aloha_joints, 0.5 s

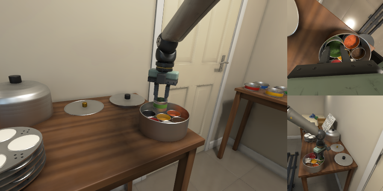R joints -17 24 -22 103 11 55 40, 537 -3 95, 0 0 -100, -77 -64 0, 30. Torso joints 433. Camera 96 353 306, 80 -50 -33, -50 -86 7
[-0.302, 0.427, -0.390, 1.794, 0.193, 0.958, 0.705, 0.27, 0.433]

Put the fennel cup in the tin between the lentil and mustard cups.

[-0.285, 0.487, -0.368, 1.837, 0.225, 0.858, 0.680, 0.29, 0.433]
